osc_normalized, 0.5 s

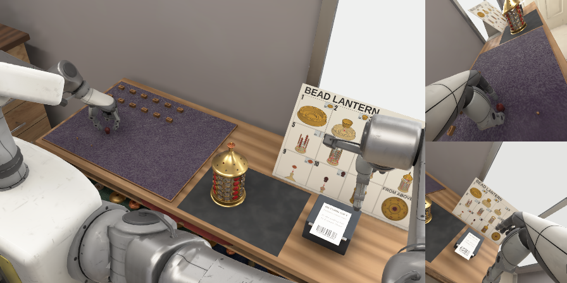R 475 -499 322, -1 0 -100, 100 0 -1, 104, tips 9 -10 133, 25 112 135, 6 113 135, -11 113 131. L 586 335 34, 0 0 -100, -57 82 0, 18, tips 15 -26 134, 16 -74 135, 7 -47 80, -11 -44 71. Base. Camera -176 -509 939, 65 37 -67, 50 -86 2

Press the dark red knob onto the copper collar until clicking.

[-0.003, 0.000, 0.001, 0.000, 0.000, 0.000, -1.00, 0.000, 0.000, 0.000, 0.000, 0.000, 0.000, 0.000, 0.000, 0.000, 0.000, 0.000, 0.000, -0.001, 0.002, -0.010, 0.000, 0.000, 0.000, 0.73, 0.007, -0.024, 0.000, 0.000, 0.028, 0.002, 0.000, 0.000, 0.000, 0.000, 0.000, 0.000, 0.000, 0.000, 0.000]
